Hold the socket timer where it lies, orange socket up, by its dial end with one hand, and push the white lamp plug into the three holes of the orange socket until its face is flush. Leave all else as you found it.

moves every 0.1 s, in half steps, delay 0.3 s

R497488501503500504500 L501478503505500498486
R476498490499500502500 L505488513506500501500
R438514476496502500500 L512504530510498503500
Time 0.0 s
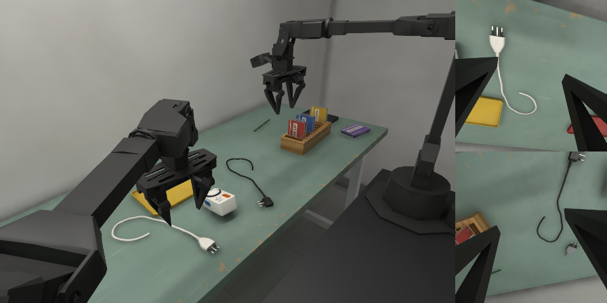C529 R534575440501600499430500429066 L470593352500600498430498429066

R402528458491502500500 L518520545513496506500
R382536446489502499500 L524530552514496507500
R380540441489502499500 L524530552516496508500
R384542441489504499500 L523530549516496508500
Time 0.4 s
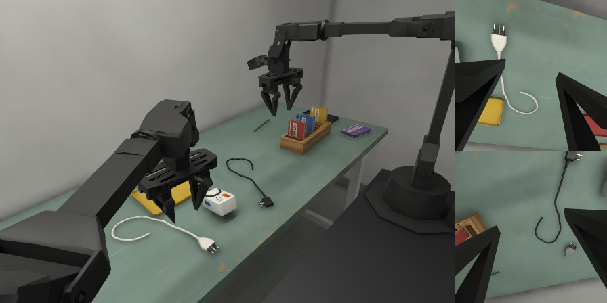C529 R528578438503600497429500430066 L470596355498600500430498428052

R386544442487504498500 L519530547516494508500
R385544443487504498500 L517532546516494508500
R387546444486504497500 L514534545516494508500
R391548446486506497500 L514536540518496509500
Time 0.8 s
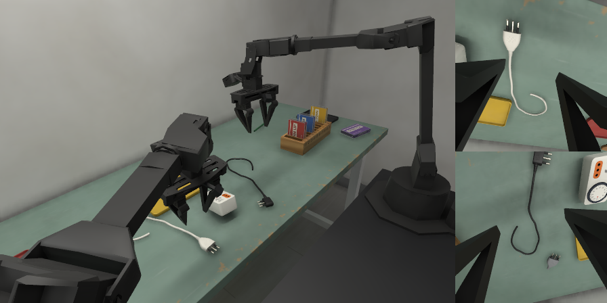C529 R510587428505599490427497432066 L474603361493600505432499426052

R394552448484506497500 L511536537516496508500
R400556450482506496500 L511532532
R408562452478508496500 L509534522
R417568457476508495500 L506532514504500502500
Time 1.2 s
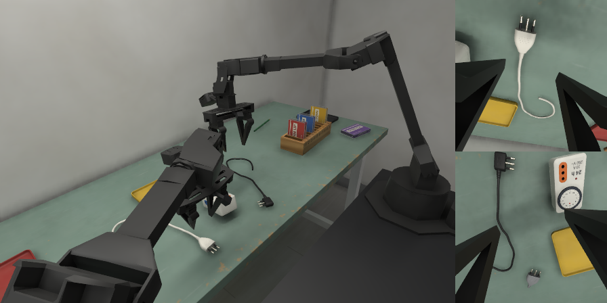C529 R493596420508598482425494435066 L475612367488599511435501424052

R435564468478508496500 L504526511
R458556481480508495500 L503520508
R475536492486506497500 L505508509
hold
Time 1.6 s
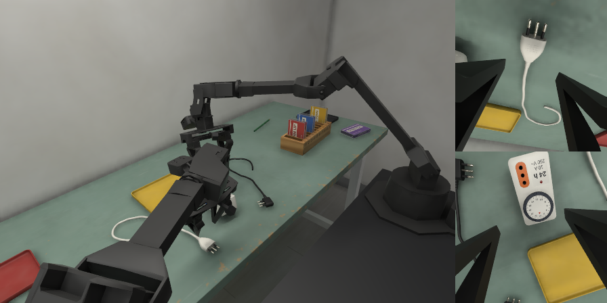C529 R480609413512594470421491439066 L476620369487599511435499424052

R492496503 L503496504
hold
hold
R494488504497502505500 L503492504503500499500
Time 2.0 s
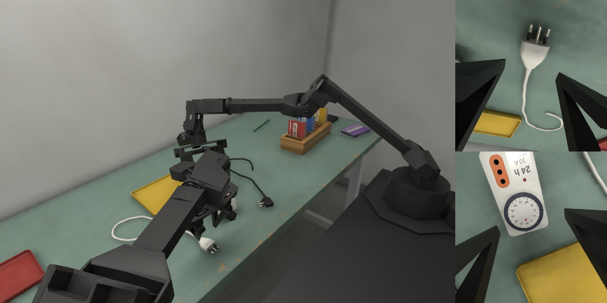C529 R478616412514592463419490442066 L476622369487598511435500424052

R493510510494502508500 L502502505499498493500
R494534517488502510500 L500514509497496487500
R495546515486502506500 L498520513496496485500
R497542510487500503500 L497518516500496487500
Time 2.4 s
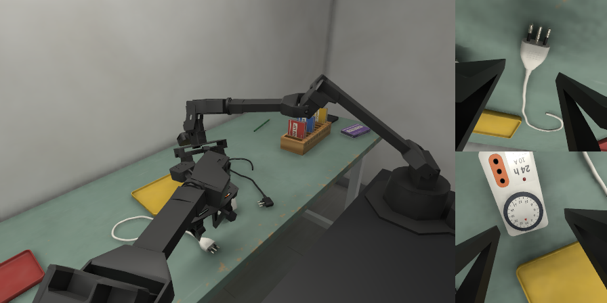C529 R477616412513592462419488442066 L477623369487599511435500424052

R498530499491498500500 L497512514501498489500
R496520489494496499500 L502506510
R495510488496496498500 L504500511504500493500
R495502491498496499460 L504498511504500496480
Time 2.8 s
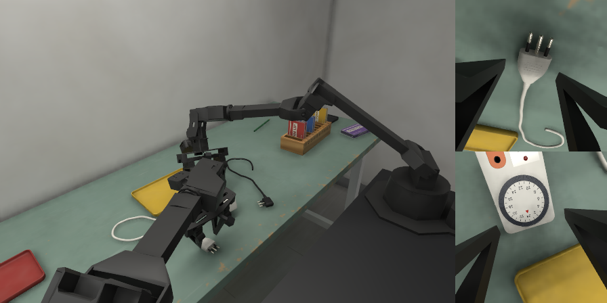C529 R478624414513589456419484443066 L476629369493600506437501422052

R495494493500498500460
R495490497501498503460 L498492508
R495490497501500503490 L500486509505500498497
R495490497501500503490 L498486508505500498490
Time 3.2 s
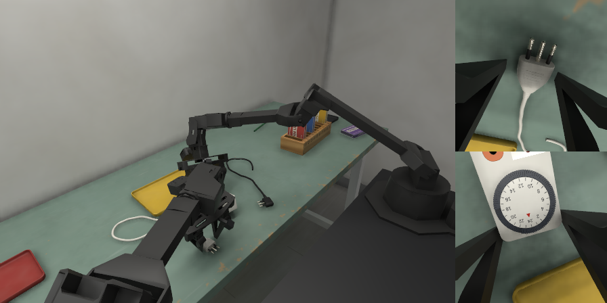C529 R478628412516588455420485442057 L477632370495600506437501422033

R495490497501500503490 L499486506
L498486504502500496500
L491486496494500490500
L485486486486500482500
L478486476479500474500
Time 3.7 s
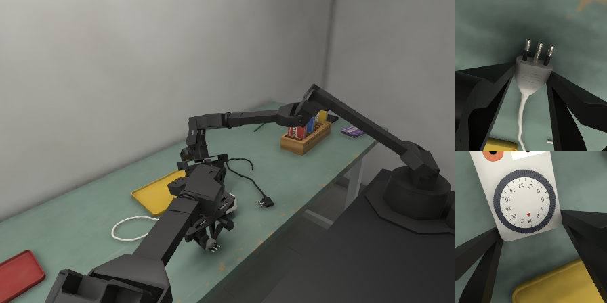C529 R478628412516588455420485442057 L477632370496600507437503423031

L474486476479498470500
L470486474477498469500
L469486473477498469500
L469486469477498471500
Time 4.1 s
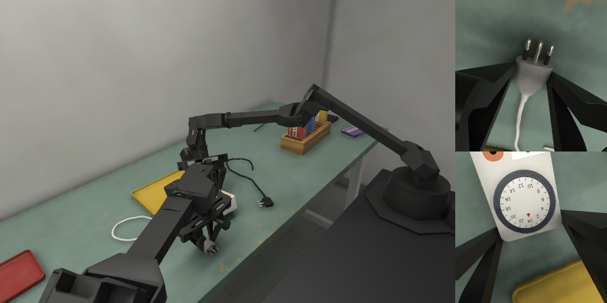C529 R478628412516588455420485442057 L475632367505600498436502423031

L469488472478498471500
L478490478486500479500
L487492487491500487500
hold
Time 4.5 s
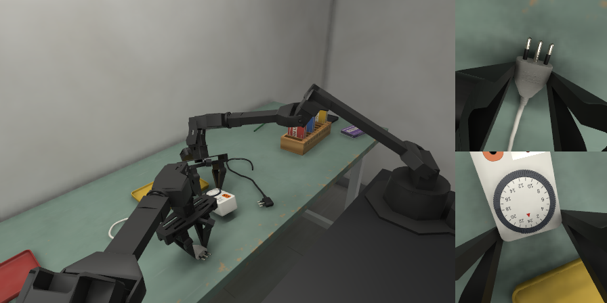C529 R478628412516588455420485442057 L471631363521597486437503423031

hold
hold
hold
R497488492501494503500 L501494503503498499510
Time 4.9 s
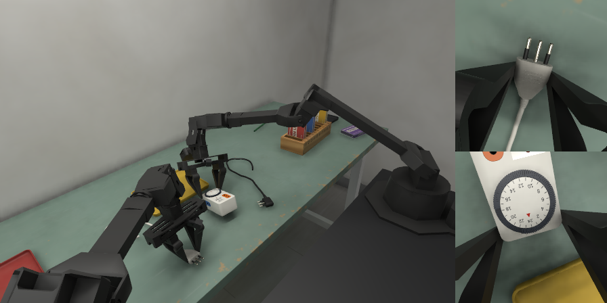C529 R478628412516588455420485442057 L469630360528594481437503423031

R498486486500490504500 L501498503
R500486478500486504500 L501500503
R501486471500482504500 L501500503503500499500
R499484466500480504500
R497484465501480503500 L501502503503502499460
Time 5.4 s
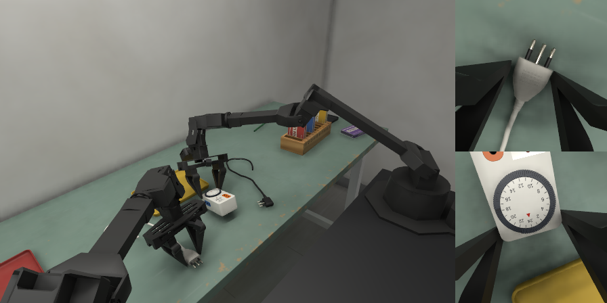C529 R478628412516588455421484441057 L469631360528594480437502422042

R496484471 L501502503503502499460
R495484479 L503502504503502499462
hold
hold
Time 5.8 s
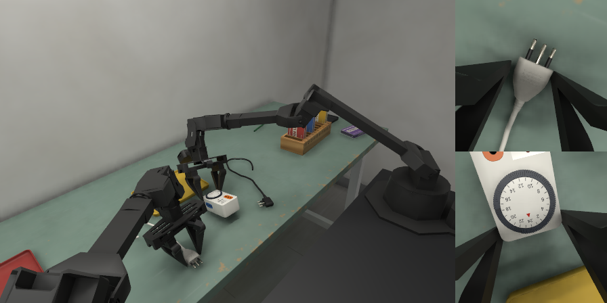C529 R479628409520588456426484435057 L468631360528594480438502422032

hold
L505458512519508498500
L506420519531512495500
L506400523545518495500
L504386529552520494500
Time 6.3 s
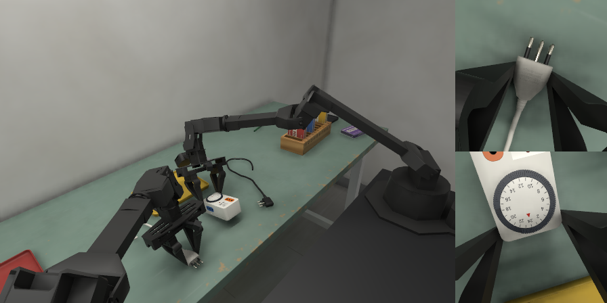C529 R479628407521588457427484433057 L468631360528594480438502422032

L503394530555520493500
L501408530552522494500
L500416531552520494500
L499418533552520494500
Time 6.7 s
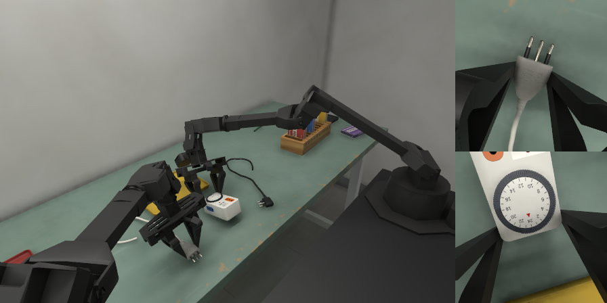C529 R479628407521588457427484433057 L469624362529595495431518430032

L500420536554520495500
L503422539554520495500
L505424540554520495500
L505426540552520494500
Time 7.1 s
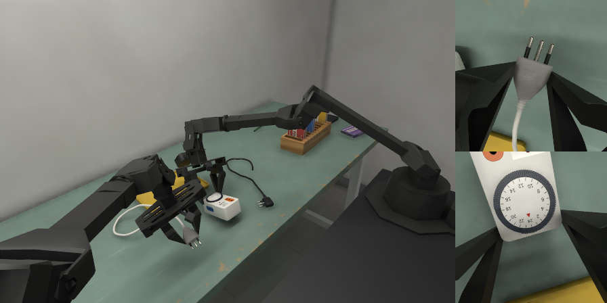C529 R479628407521588457427484433057 L469617365533594513423534446032

L503426539552522494500
L503428539553522493500
L503428539553520493500
L504432542553520493500
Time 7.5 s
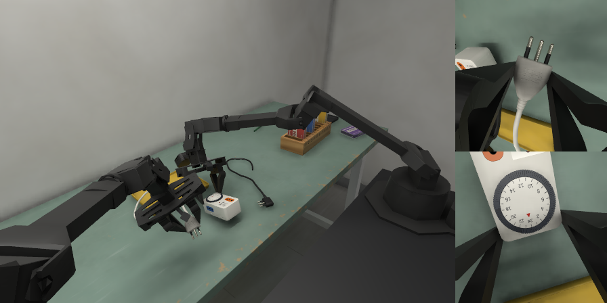C529 R479628407521588457427484433057 L470613370537588531418547467032

L505452540548518493500
L506470541546518494500
L507476539544518493500
L507480539542518492500
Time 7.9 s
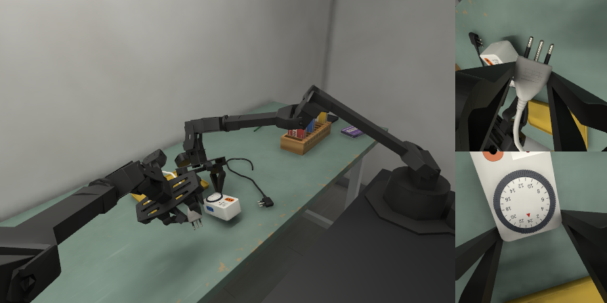C529 R479628407521588457427484433057 L471610375545577545416554491031

L508478538542520492500
L509468540545520491500
L508464542547520490500
L510462543549520491500
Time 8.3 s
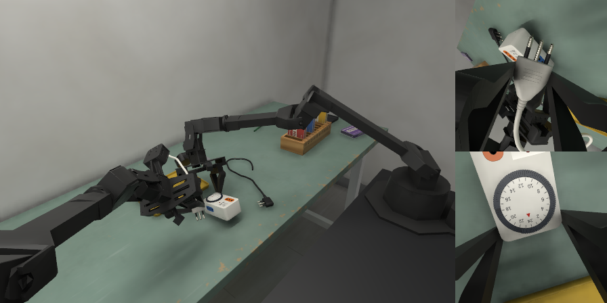C529 R479628407521588457427484433057 L473608381553564555418555515031

L511464541549520491500
L513466538547520490500
L514468534547522490500
L516468530547520490500
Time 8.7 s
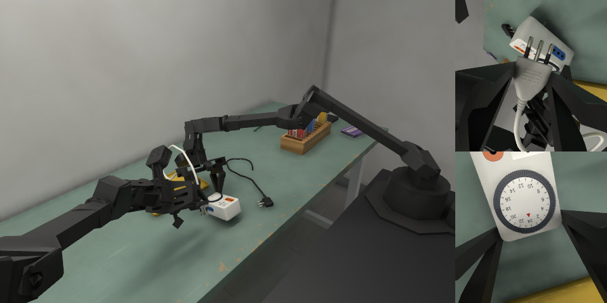C529 R479628407521588457427484433057 L474607386563549561423551539031

L518472527540518491500
L520474523530514493500
L516474517519508494500
hold
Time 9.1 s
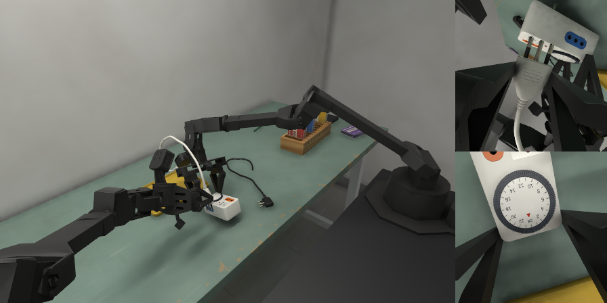C529 R479628407521588457427484433057 L477606390572532562431541559031

hold
hold
L523466525513502495500
L540462545517502493500
